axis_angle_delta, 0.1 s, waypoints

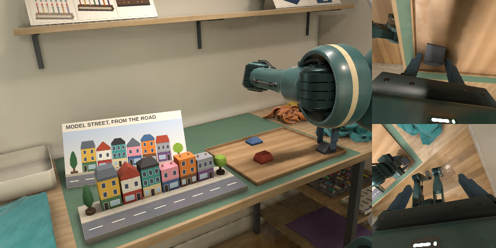R 347 -262 1098, 1 12 -99, -12 -99 -12, 110. L 404 -35 818, 0 0 -100, 98 18 0, 55. Base. Camera -556 619 1290, 94 -13 -32, -16 -98 -7

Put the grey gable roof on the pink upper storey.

right position: 0.0 0.0 0.0; rotation: -0.97 0.22 0.09 0.3
left position: 0.0 0.0 -1.5; rotation: 0.06 0.03 1.00 0.7
base: 0.0 0.0 0.0
